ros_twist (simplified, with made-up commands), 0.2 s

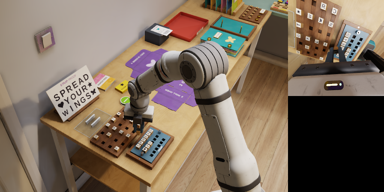R 520 -188 87, 1 0 -100, -91 -41 -1, 15. Base. Camera 99 466 993, 38 -63 -68, -84 -54 2

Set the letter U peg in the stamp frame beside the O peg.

twist: {linear: {x: -0.181, y: -0.061, z: -0.015}, angular: {x: 0.00, y: -0.03, z: -1.34}}
gripper: {position: 0.000}
cmd_vel: {linear: {x: 0.000, y: 0.000}, angular: {z: 0.00}}
